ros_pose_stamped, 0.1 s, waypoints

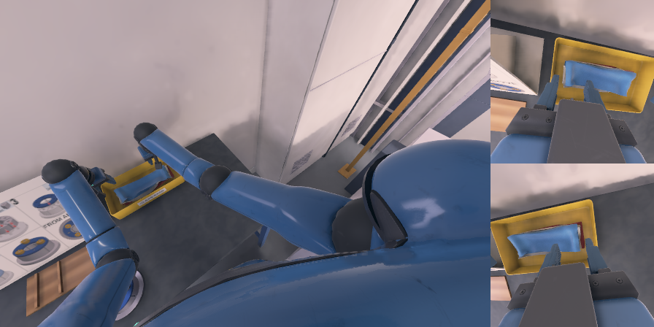R 698 153 153, 33 17 -93, 27 -96 -8, 50. L 639 366 153, 37 5 -93, 26 -96 5, 50. Base. Camera 98 -28 789, 54 -22 -81, -38 -92 0
right_pose: {position: {x: 0.6984, y: 0.1531, z: 0.1529}, orientation: {x: -0.974, y: -0.129, z: -0.176, w: 0.064}}
right_gripper: {position: 0.0500}
left_pose: {position: {x: 0.6394, y: 0.3661, z: 0.1530}, orientation: {x: 0.973, y: 0.134, z: 0.188, w: 0.001}}
left_gripper: {position: 0.0504}
base: {forward: 0.0000, left: 0.0000, turn_left: 0.000}

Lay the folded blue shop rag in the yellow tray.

right_pose: {position: {x: 0.6980, y: 0.1527, z: 0.1981}, orientation: {x: -0.974, y: -0.129, z: -0.176, w: 0.064}}
left_pose: {position: {x: 0.6391, y: 0.3667, z: 0.1983}, orientation: {x: 0.974, y: 0.135, z: 0.183, w: 0.003}}
base: {forward: -0.0002, left: -0.0001, turn_left: -0.001}
